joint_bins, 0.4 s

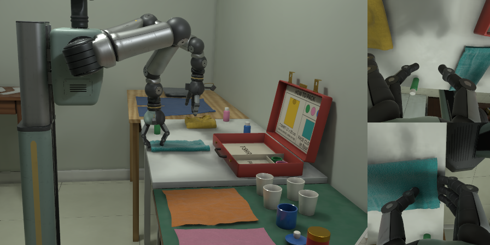R joints 108 -11 -121 110 -53 4 32, 353 80 807, 3 0 -100, -100 7 -3, 39, tips 0 -29 145, 23 28 146, 0 27 146, -23 28 146. L joints 115 33 -126 92 -71 21 -128, 564 255 908, -5 3 -100, -5 -100 -3, 40, tips 0 30 145, 23 -103 129, 0 -28 147, -23 -102 129. Torso joints 681. Base. Camera 129 -1606 1312, 20 95 -24, 98 -20 3

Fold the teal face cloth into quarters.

126 127 126 127 129 127 127 80 128 128 128 128 128 128 128 128 128 128 128 128 128 128 128 128 128 128 128 82 128 128 128 128 128 128 128 128 128 128 128 128 128 128 128 128
